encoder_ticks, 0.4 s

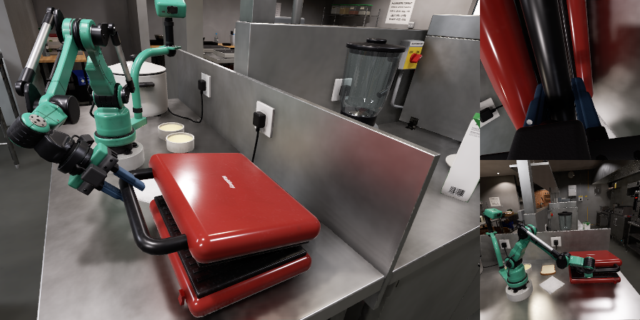R joints 66 37 123 44 99 -15, 259 -277 128, 56 43 -71, -50 -51 -70, 22. Camera 558 -638 421, -24 86 -45, 95 29 5
2798,2465,3452,2552,3175,1876,22

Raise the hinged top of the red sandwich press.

2736,2245,3231,2550,3049,1917,19
